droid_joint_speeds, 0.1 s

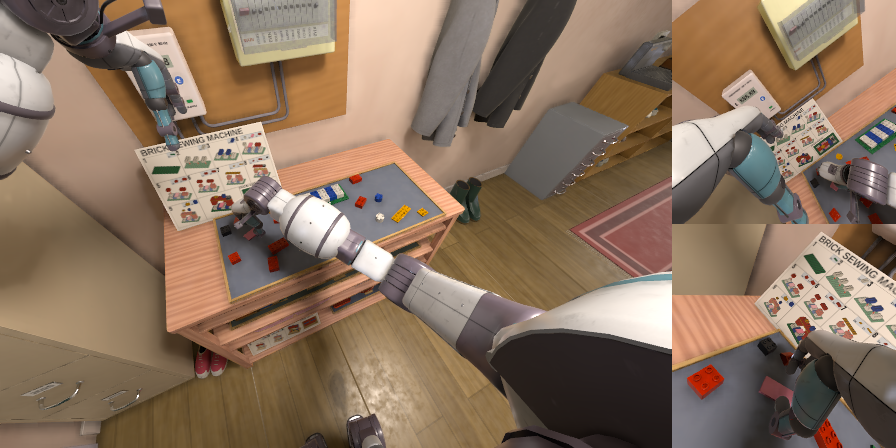R joints 49 10 -43 85 24 -66 12, 748 87 809, 0 2 -100, 86 52 1, 25, tips 24 26 133, 25 90 135, 9 54 93. L joints 87 39 -49 115 52 -105 55, 688 129 1249, 0 0 -100, -100 0 0, 119, tips 22 14 152, 30 -130 154, 6 -130 154. Torso joints 528. Camera 149 -25 1497, 59 -21 -78, -33 -94 0

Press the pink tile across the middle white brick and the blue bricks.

[-0.03, -0.02, -0.01, -0.11, -0.02, 0.12, -0.03, 0.78, 0.000, 0.000, 0.000, 0.000, 0.000, 0.000, 0.000, 0.000, 0.000, 0.00, 0.00, 0.00, 0.00, 0.00, 0.00, 0.00, 0.00, 0.000, 0.000, 0.000, 0.000, 0.000, 0.000, 0.000, 0.000, 0.000, 0.000]
